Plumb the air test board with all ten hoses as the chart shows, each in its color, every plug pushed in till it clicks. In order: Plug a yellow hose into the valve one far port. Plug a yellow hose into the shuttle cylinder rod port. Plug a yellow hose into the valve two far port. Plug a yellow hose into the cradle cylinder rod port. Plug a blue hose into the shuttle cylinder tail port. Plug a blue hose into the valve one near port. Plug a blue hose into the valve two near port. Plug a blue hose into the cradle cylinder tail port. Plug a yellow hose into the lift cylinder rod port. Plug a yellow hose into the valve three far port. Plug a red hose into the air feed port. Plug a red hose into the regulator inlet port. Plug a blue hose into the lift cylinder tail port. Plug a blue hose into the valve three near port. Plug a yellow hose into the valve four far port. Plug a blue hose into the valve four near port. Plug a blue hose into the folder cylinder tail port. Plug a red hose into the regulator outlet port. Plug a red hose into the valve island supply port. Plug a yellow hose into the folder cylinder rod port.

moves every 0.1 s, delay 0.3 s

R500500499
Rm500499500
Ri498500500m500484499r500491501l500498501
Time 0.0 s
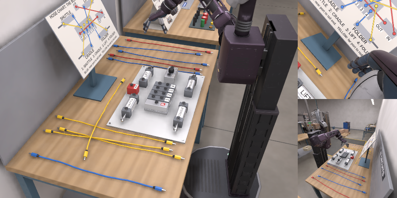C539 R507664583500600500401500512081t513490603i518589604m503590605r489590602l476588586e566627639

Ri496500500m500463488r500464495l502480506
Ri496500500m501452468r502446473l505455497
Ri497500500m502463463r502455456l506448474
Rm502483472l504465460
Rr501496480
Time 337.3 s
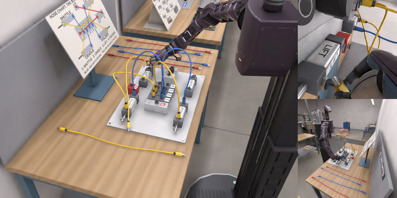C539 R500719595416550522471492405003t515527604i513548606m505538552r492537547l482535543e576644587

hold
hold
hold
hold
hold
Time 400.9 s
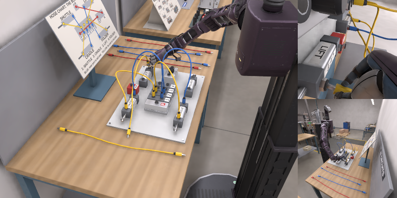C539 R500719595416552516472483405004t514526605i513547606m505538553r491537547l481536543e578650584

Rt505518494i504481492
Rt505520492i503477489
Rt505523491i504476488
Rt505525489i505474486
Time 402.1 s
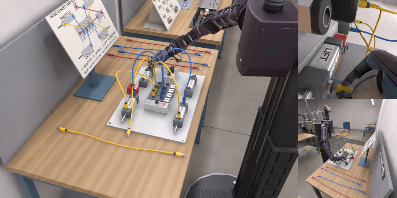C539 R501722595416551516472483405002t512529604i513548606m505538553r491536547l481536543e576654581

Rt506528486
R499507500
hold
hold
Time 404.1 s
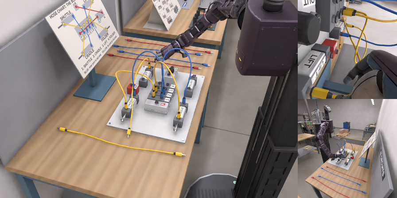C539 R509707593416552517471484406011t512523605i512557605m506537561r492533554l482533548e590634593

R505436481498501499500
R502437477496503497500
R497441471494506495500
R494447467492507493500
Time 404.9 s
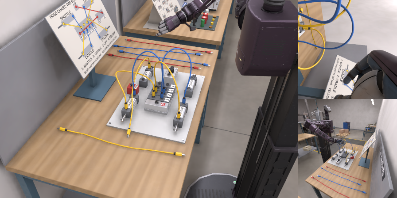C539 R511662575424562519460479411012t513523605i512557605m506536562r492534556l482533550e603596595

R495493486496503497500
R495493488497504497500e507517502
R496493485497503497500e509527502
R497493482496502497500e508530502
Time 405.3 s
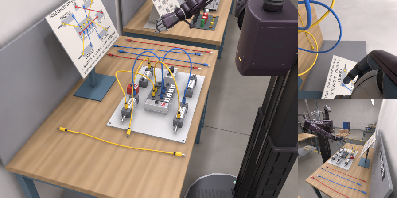C539 R509658570428566520454476414012t513523605i512557605m506536562r492534556l482533550e605598595

R495494479495503495500
R489494472494507493500
R484495465492510492500
R481495459490512491500
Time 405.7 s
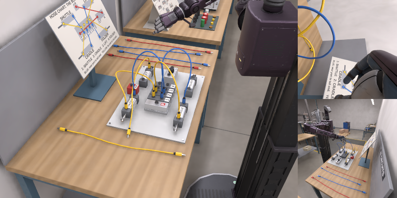C539 R508656565432571519449474418012t513523605i512557605m506536562r492534556l482533550e608608596

R479498451487514488500
R476502444485516486500e432501494
R474505440484517485500e424500486
R474507440484517484500e424501477
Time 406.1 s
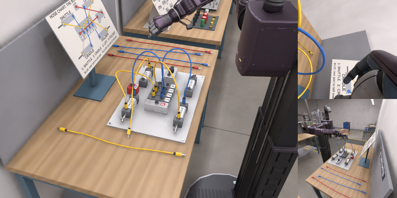C539 R502655549446582518434472431012t513523605i512557605m506536562r492534556l482533550e592613597

R475511440483517483500e428505470
R476514441483518483500e434508464
R477521444483518484500e443512461
R478527447484517485500
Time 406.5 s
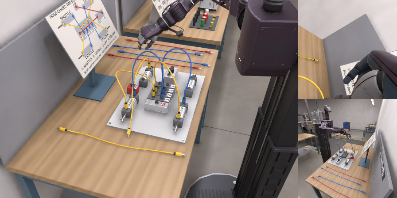C539 R491659525469595508414476455012t513523605i512557605m506536562r492534556l482533550e561614589

R480536453485516486500
R483544459486514487500
R487552466487513488500
R489557473489511490500e488535471
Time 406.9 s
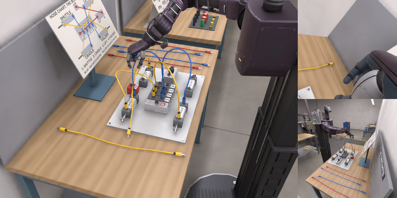C539 R482669503491599490402489482012t513523605i512557605m506536562r492534556l482533550e540620572

R492561480491509493500e494535474
R494563485493507495500e499536477
R497563490495505496500e503536478
R498561494e505533479
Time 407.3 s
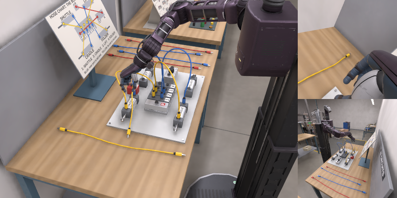C539 R478692491503597475400503499012t513522605i512557605m506536562r492534556l482533550e534634560

R499554497499501500500
R500545498
R501535500
R501525500
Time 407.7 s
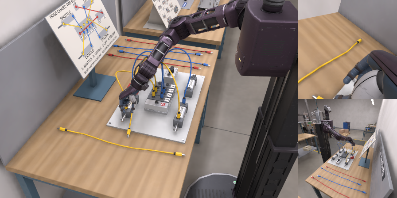C539 R476716487506595471400507503012t513522605i512557605m506536562r492534556l482533550e535647550

R501513500
hold
hold
hold
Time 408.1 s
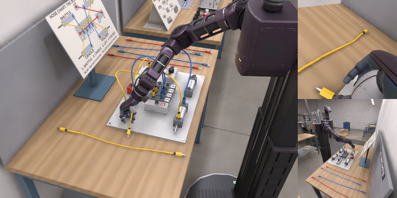C539 R476727487506595470400507503012t513522605i512557605m506536562r492534556l482533550e537653546

hold
R501500500
R500500500
R500500500
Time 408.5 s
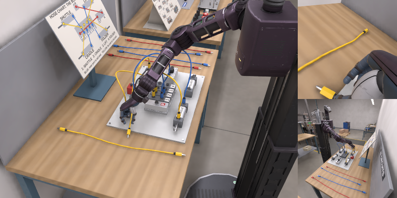C539 R476727488505595470400507503012t513522605i512557605m506536562r492534556l482533550e537654546

hold
hold
R502504496505501503500t500498500i500501500
R503508493510502506500
R503510490513503507500
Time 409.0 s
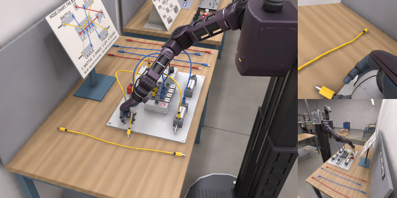C539 R476727488505595470400507503012t513522605i512557605m506536562r492534556l482533550e537654546

R503510490513503508500i500501500
R503510490513503508500e500509478
R503511491512503507500
R500512494508502505500
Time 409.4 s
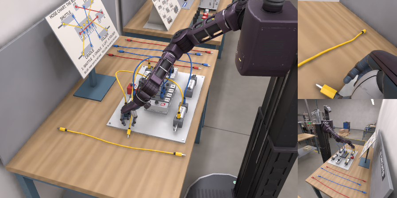C539 R476730486498599483400499506014t512521605i513558605m506536562r492534556l482533550e538658540

R500514497
R500510499
hold
hold
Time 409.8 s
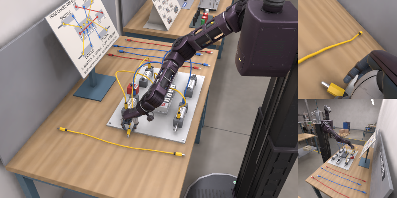C539 R477735484489599497401489509014t512521605i513558605m506537562r492534556l482533550e539661532

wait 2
Rt500506500i500495500
hold
Ri500495500
Rt500505500i500495500
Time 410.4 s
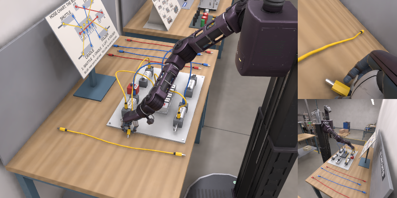C539 R477737484489599497401489509014t512521605i513558605m506537562r492534556l482533550e539662531

Rt500505500i501495500
Rt500505500i501495500
Rt500503499i500496499
Rt501508497i501491497m500500498r500500498l500500499
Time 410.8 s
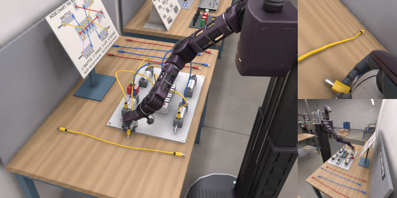C539 R477737484489599497401489509005t513527605i513552606m506537562r492534556l482533550e539662531

Rt501513495i502487495m500500497l500500498
Rt501514495i502487495r500500497l501500498
R501500499t501514495i502486495m500500497l501500498
Rm500500497r500500498l501500498
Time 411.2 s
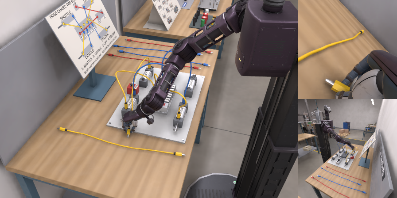C539 R476737484489599497401489509003t513528605i513551606m506537561r492534555l482533549e539662531

Rr500500498l500500498
Rm500500497r500500498l500500498
hold
Rt502514495i503485494m500500497r500500498l500500498
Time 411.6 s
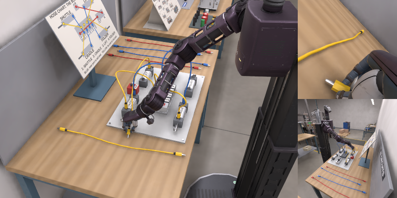C539 R477737484489599497401489509002t513529604i513551605m506537557r492534552l483533547e539662531

Rt503523490i505477489l500501499
Rt504530485i506470483m500501498r499501498l500501499
Rt504531484l500501499
hold
R500496499r500501499l500501499
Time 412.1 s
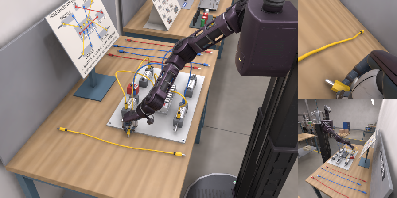C539 R477737484489599497401489509001t513530604i513550605m506537554r492534549l482533544e539662531

R501491499i506470483m500500499r500501499
R500476499
R501459499
R501463499e491483517
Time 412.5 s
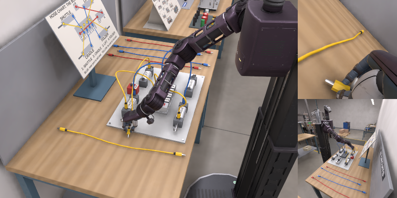C539 R477735484489599497401489509001t512530604i514550605m506538553r492535548l482535543e539661532

R501481499r500501499
hold
hold
hold
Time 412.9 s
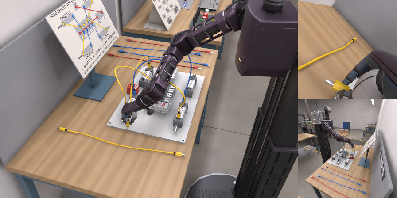C539 R477723484489599497401489509001t512530604i513550605m506538553r491535548l482535543e536656538

R501499499
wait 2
R500482499
R500464499
R500452499e491478515
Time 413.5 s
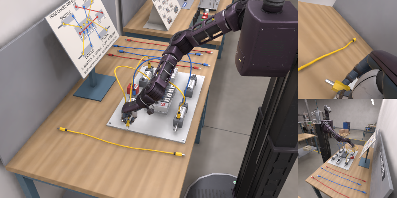C539 R477723484489599497401489509001t512530604i513550605m506538553r492536547l482535543e536656538

R502454499e490477513
R501453499e490476511
R501454499e492478509
R501453499e491474508
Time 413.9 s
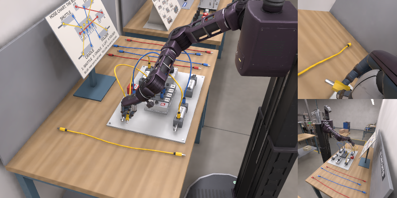C539 R476709484489599497401489509001t512530604i513550605m506538552r492536547l482535543e533649543

R501456498t505530484e489468507
R501471499e491475503
hold
hold
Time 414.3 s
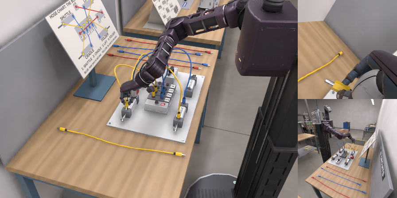C539 R477691484489599497401489509001t512530604i513550605m506538552r492536547l482535543e529638547

hold
R501499498
hold
R501499497
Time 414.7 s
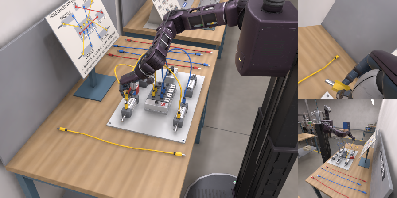C539 R477686484489599497401489509001t512530604i513550605m506538552r492536547l482535543e528635547

hold
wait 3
B499495500
B496483501
B493469502
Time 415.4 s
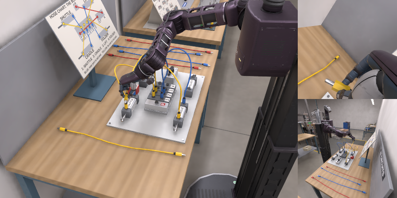C539 R477686483489599497401489509001t512530604i513550605m506538552r492536547l482535543e528635547

Rt506530485 B490459503
B489454502
B489452502
B490458502
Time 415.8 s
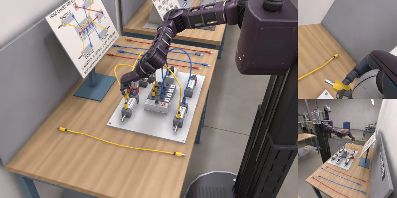C539 R479686490489599497401489508001t512530604i513550605m506538552r492536547l482535543e531635557

B493470502
B496486501
hold
hold
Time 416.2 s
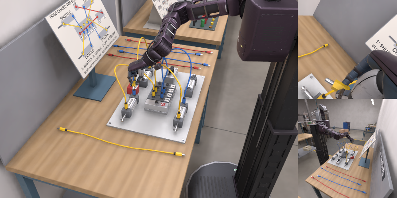C539 R485686510489599496401489508001t514530604i513550605m506538552r492536547l482535543e535635574

hold
hold
Rt502529485
hold
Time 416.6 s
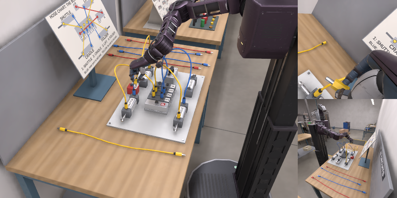C539 R485686509489599497401489507001t515530604i513550605m506538552r492536547l482535543e536635574

hold
hold
hold
hold
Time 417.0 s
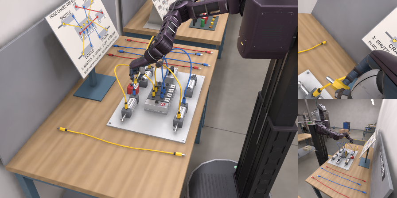C539 R485686511489599497401489508001t515530604i513550605m506538552r492536547l482535543e536635575

hold
hold
Rt501529485
hold
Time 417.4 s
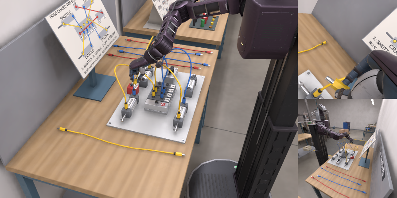C539 R485686511489599497401489507001t515530604i513550605m506538552r492536547l482535543e536635575

hold
hold
hold
hold
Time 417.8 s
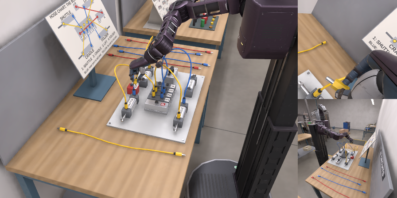C539 R485686511489599497401489507001t515530604i513550605m506538552r492536547l482535543e536635575

hold
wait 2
Rt500529485
hold
hold
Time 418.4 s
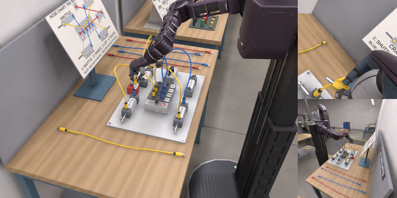C539 R485686511489599497401489507001t515530604i513550605m506538552r492536547l482535543e536635575

R499490506e499489507
R497480514e500482515
R496472525501497502500t506529485i506469482e504478524
R498470533503493504500
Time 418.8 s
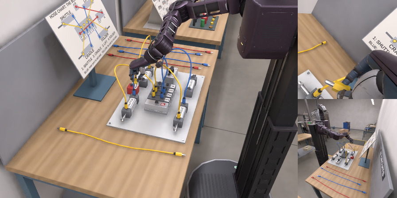C539 R485685512489599497401489507001t510531604i513550605m506538552r492536547l482535543e536634576

R503467543505489506500t511528486
R509467550506487507500
R515469554507485507500t516528486i505471483e538476555
R519472555508484508500e547477555
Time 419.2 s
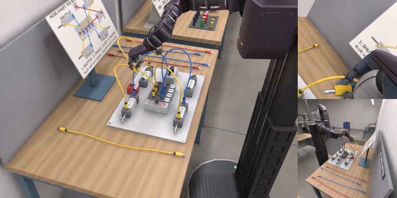C539 R484673525484599499401484498000t504532603i515548605m506538552r492536547l482535543e540625589

R524475554509482508500e554480550
R527478554510479507500t517529485e563484547
R530481552511476506500e567484540
R530483549513473506500
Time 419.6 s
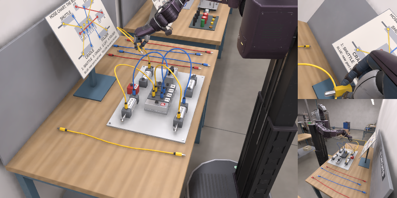C539 R491661548473596505407475474000t504531603i514548605m506538552r492536547l482535543e558616610

R527487541513471503500
R522490531513470500500t513531484i506472484
R513494517511469497500t508531484
R506498505509469494500t502531484
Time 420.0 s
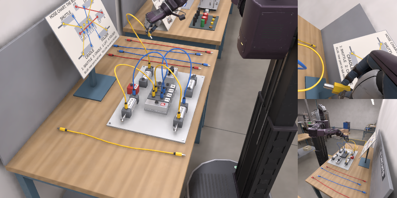C539 R502654568463592510425476439002t514529604i514549605m506538552r492536547l482535543e584611623

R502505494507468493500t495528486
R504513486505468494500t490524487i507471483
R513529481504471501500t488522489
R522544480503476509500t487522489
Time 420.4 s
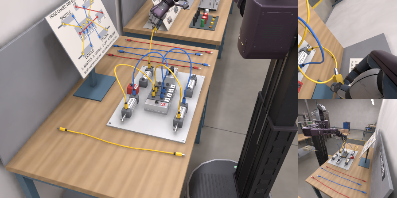C539 R506653572465593506457490410000t528535602i513548605m506538552r492536547l482535543e587609624

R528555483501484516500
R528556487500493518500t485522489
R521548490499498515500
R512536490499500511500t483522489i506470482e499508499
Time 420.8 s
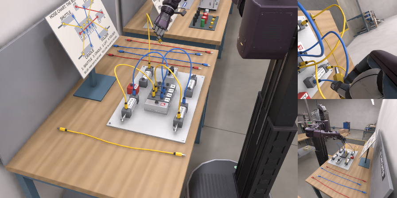C539 R513669564456590497490492401000t528535602i513548605m506538552r492536547l482535543e586614624

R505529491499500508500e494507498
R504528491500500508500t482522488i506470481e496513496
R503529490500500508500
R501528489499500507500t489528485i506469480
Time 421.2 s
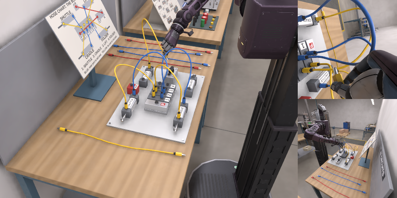C539 R518685561441581495493489401000t525533603i513549605m506538552r492536547l482535543e587618624

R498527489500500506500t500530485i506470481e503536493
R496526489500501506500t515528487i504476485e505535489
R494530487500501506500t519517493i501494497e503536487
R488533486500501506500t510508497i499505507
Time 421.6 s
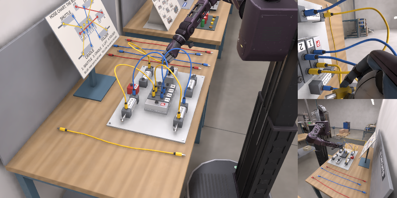C539 R518697558433574494495487401000t495542597i517530596m506538552r492536547l482535543e587630622

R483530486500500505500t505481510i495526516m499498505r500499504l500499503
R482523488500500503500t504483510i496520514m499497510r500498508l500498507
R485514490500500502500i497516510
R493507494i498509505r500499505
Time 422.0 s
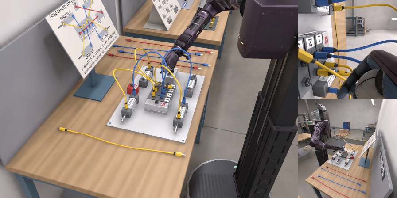C539 R513709553428569494495486401000t509549597i518526595m506539553r492536548l482534544e586645616

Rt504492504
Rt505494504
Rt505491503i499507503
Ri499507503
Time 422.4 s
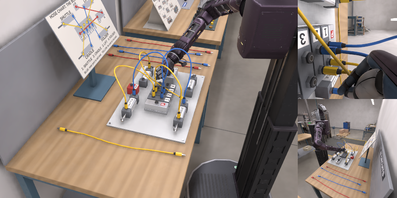C539 R509713550427568494496486401000t507543601i516534602m505536562r492534555l482533550e583648613

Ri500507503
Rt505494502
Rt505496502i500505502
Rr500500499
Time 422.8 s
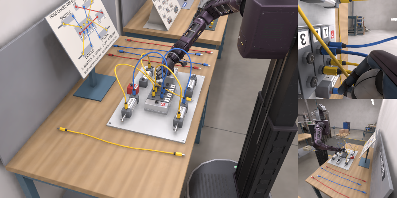C539 R509713550427568494495486401000t507540602i516535603m505536562r492534556l482533550e583648613

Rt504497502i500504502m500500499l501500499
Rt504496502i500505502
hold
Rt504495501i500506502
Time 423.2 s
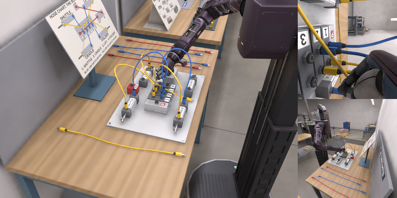C539 R509713550427568494495486401000t507540602i516536603m505536561r492534555l483533549e583648613

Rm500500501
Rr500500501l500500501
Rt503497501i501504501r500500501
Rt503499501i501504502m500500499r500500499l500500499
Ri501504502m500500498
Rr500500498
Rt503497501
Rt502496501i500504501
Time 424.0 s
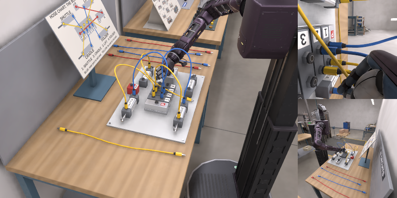C539 R509713550427568494495486401000t507539602i517535603m505536562r492534555l482533549e583648613

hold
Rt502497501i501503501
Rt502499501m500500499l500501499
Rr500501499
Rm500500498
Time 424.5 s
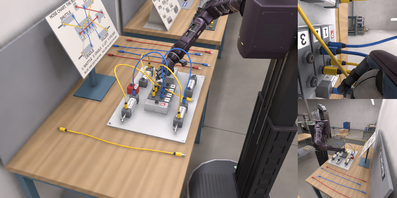C539 R509713550427568494495486401000t508539602i517535603m505536560r492534553l482533548e583648613

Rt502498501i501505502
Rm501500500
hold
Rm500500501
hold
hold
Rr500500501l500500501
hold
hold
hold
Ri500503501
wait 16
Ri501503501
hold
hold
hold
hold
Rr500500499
